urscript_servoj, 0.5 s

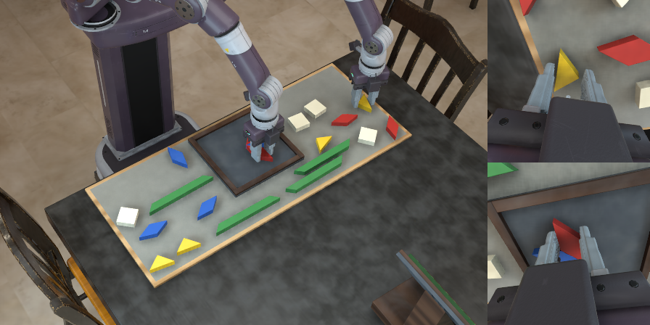R joints -25 65 11 67 0 37 24, 517 22 41, 1 0 -100, 1 -100 0, 30. L joints 22 62 18 64 0 37 -43, 518 371 33, 0 0 -100, -36 -93 1, 39. Torso joints 727. Base. Camera 1433 -733 1488, -50 38 -78, 58 82 3
servoj([-0.4312, 1.1316, 0.1843, 1.1697, 0.0022, 0.6453, 0.4176]) # right
rq_move(173) # right
servoj([0.3796, 1.0760, 0.3146, 1.1135, 0.0044, 0.6394, -0.7521]) # left
rq_move(149) # left
set_torso([0.727])
set_base([0.000, 0.000, 0.0000])

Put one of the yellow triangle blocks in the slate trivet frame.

servoj([-0.4314, 1.1232, 0.1845, 1.1756, 0.0013, 0.6483, 0.4185]) # right
rq_move(132) # right
servoj([0.3756, 1.0650, 0.3173, 1.1222, -0.0024, 0.6347, -0.7429]) # left
rq_move(192) # left
